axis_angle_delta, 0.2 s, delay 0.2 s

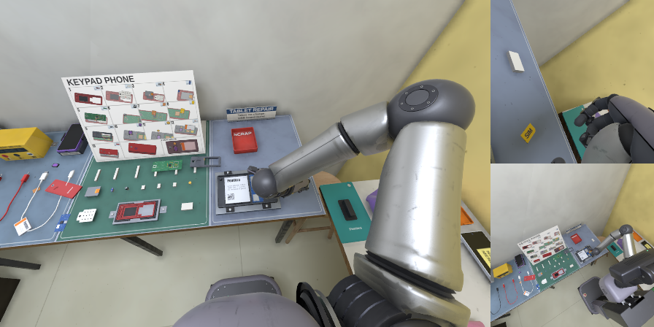R 390 -197 886, 0 -20 -98, 42 -89 18, 28, tips 13 11 91, 13 67 92, 5 36 63, -8 34 56. Base. Camera 122 -9 1441, 57 -6 -82, -11 -99 0

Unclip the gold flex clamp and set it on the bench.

position: 1.9 5.2 -0.8; rotation: 0.20 0.14 0.97 33.4; gripper: 2.8; thumb: 0.0 0.0 0.0; index: 0.0 0.1 0.0; ring: 0.0 0.0 -0.1
base: 0.0 0.0 0.0
